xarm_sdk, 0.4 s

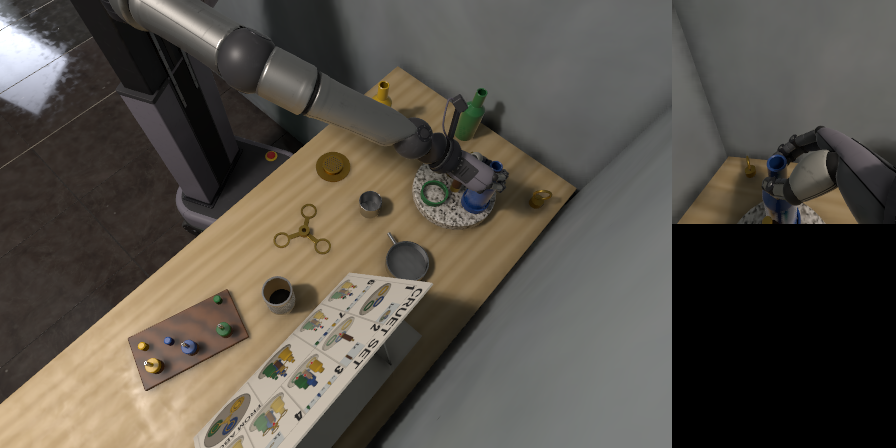R 763 -157 159, 47 62 -63, 80 -60 0, 21, tips 13 21 105, 20 53 105, 5 56 106, -8 36 47. Base. Camera 617 -675 873, -13 39 -91, 95 33 0
arm.set_servo_cartesian([762.7, -157.2, 159.2, 179.8, -51.1, 53.1])
arm.set_gripper_position(219)
arm.move_thumb(12.6, 21.2, 104.7)
arm.move_index(20.1, 53.3, 105.4)
arm.move_middle(4.8, 55.8, 105.6)
arm.move_ring(-8.5, 36.5, 46.8)
base.move(0.0, 0.0, 0.0)

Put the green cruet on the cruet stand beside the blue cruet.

arm.set_servo_cartesian([762.5, -157.3, 159.5, 179.8, -51.1, 53.1])
arm.set_gripper_position(362)
arm.move_thumb(12.6, 15.3, 104.4)
arm.move_index(20.1, 62.9, 105.4)
arm.move_middle(4.8, 62.9, 105.5)
arm.move_ring(-8.4, 35.3, 51.0)
base.move(0.1, 0.0, 0.0)
